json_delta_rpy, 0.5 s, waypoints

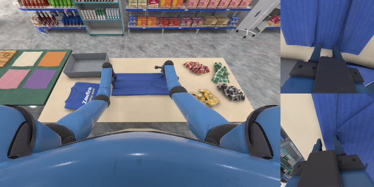R 744 -231 37, 37 0 -93, -93 0 -37, 40. L 629 263 30, 0 1 -100, -100 -1 0, 40. Base. Head 0 62. Camera 95 0 810, 47 0 -88, 0 -100 0

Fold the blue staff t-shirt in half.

{"right": {"position": {"x": -5.1, "y": -0.1, "z": 24.5}, "rotation": {"roll": 0.0, "pitch": 0.2, "yaw": 0.5}, "grip": 0.53}, "left": {"position": {"x": -3.6, "y": -5.8, "z": 24.1}, "rotation": {"roll": 0.0, "pitch": 0.0, "yaw": 0.3}, "grip": 0.53}, "base": {"forward": 0.0, "left": 0.1, "turn_left": 0.0}}
